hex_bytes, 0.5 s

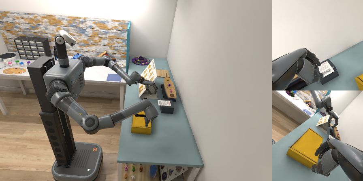R 136 838 825, 0 100 0, 15 0 99, 29, tips 17 24 124, 26 69 124, 6 70 125, -15 70 121. L 207 812 1179, 41 87 -27, -90 43 3, 23, tips 17 -27 124, 25 -66 125, 6 -66 125, -14 -67 121. Base. Camera 1838, 4 56 83, 100 -7 0

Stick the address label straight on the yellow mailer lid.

7FB7FF802800800800B278008008008008008008008008008008008007937B47F28208037F1C40800800800800800800800800800800800800800800800
